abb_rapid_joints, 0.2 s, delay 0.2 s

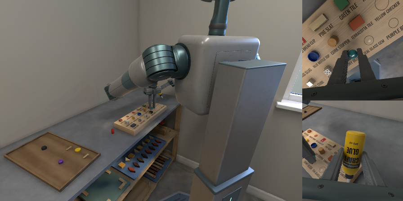R joints 53 41 -62 82 -65 48 -46, 702 -117 161, 20 85 -49, 88 -37 -28, 42. L joints 58 16 -73 96 60 -100 76, 560 13 80, -1 1 -100, 4 -100 -1, 23. Torso joints 862. Base. Camera -415 515 614, 82 -41 -40, -44 -90 2
T_ROB_R: MoveAbsJ [52.7,41.3,-62.2,81.9,-65.4,47.8,-45.8], vmax, fine, tool0;
T_ROB_R: g_MoveTo 42.1;
T_ROB_L: MoveAbsJ [58.0,15.5,-73.2,95.9,59.8,-99.8,75.7], vmax, fine, tool0;
T_ROB_L: g_MoveTo 22.7;
Set_torso [862.3];
Set_base [0.0,0.0,0.0];

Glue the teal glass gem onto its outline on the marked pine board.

T_ROB_R: MoveAbsJ [52.6,41.3,-62.2,81.9,-65.4,47.8,-45.7], vmax, fine, tool0;
T_ROB_R: g_MoveTo 38.2;
T_ROB_L: MoveAbsJ [59.9,8.5,-73.7,85.8,58.8,-97.8,73.2], vmax, fine, tool0;
T_ROB_L: g_MoveTo 17.8;
